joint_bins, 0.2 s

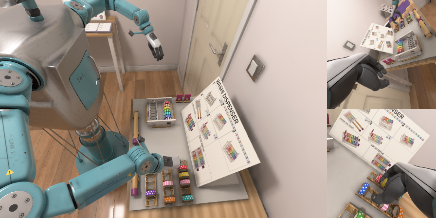R joints 61 65 -78 102 52 -40 45, 509 -305 90, -2 14 -99, 99 12 0, 31, tips 15 15 124, 15 79 125, 6 43 74. L joints 67 84 -70 125 81 -42 -9, 430 293 215, 17 2 -99, -66 75 -10, 16, tips 16 -31 124, 24 -62 125, 6 -62 125. Torso joints 347. Base. Camera 470 -543 760, 1 63 -78, 100 2 4

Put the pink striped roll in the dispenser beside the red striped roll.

131 137 120 111 157 148 97 85 128 128 128 128 128 128 128 128 128 128 128 128 128 128 128 128 43 128 128 128 128 128 128 128 128 128 128 128 128 128
